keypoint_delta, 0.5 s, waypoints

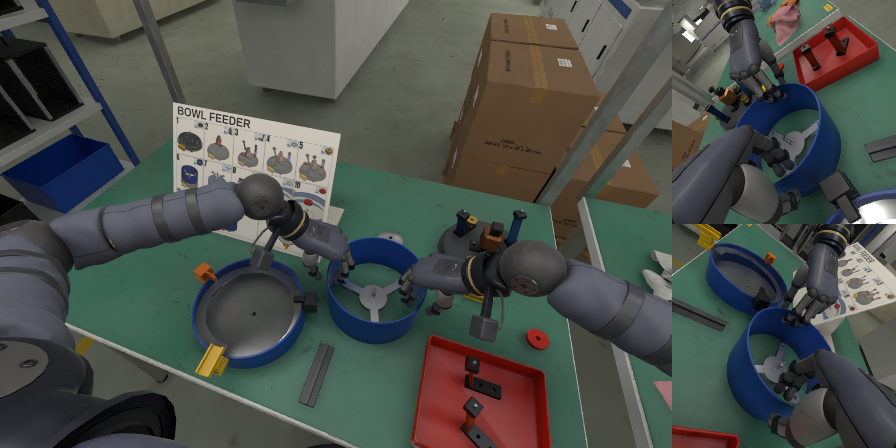R 158 528 276, -1 100 0, -80 -1 59, 22, tips 15 28 125, 23 66 125, 6 65 125, -10 40 66, -21 39 60. L -16 527 338, -1 100 0, -100 -1 5, 22, tips 15 -28 124, 23 -66 126, 6 -65 126, -10 -40 66, -21 -39 60. Base. Head 20 48. Camera 1437, 0 74 67, 100 0 0

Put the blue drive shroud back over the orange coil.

R500500500487500511515500491t500510500i500491500m500491500r500500500l499500499 L500500501518501499482501501t500492500i500511500m500510500r500500500l500500500
